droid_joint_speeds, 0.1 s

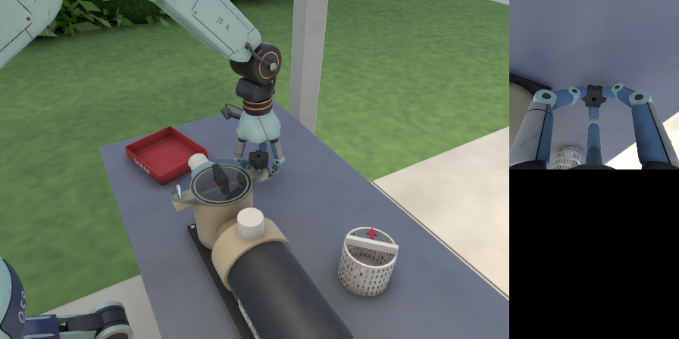R joints -10 42 83 -7 43 19, 545 95 718, 2 -4 -100, 100 -7 2, 26, tips 0 -21 145, 17 11 145, -20 11 146. Torso joints 152. Base. Camera 242 -492 1248, 34 70 -63, 89 -45 -2

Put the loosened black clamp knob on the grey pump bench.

[-0.01, 0.11, -0.02, 0.01, -0.09, 0.19, 0.92, 0.000, 0.000, 0.000, 0.000, 0.000, 0.000, 0.000, 0.000, 0.000, 0.000, 0.000, 0.000, 0.00]
